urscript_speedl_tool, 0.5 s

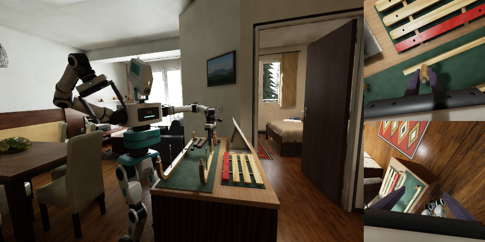R -326 58 756, 41 91 8, -90 41 -15, 128. L 215 374 1295, 0 100 0, -50 0 -86, 25. Base. Camera 504, -1 14 99, 100 5 0

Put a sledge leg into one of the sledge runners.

speedl(in_tool([0.000, 0.000, 0.000, 0.00, 0.00, 0.00]), a=5) # right
rq_move(0) # right
speedl(in_tool([0.000, 0.000, 0.051, 0.00, 0.00, 0.00]), a=5) # left
rq_move(254) # left
set_base([0.000, 0.000, 0.000])
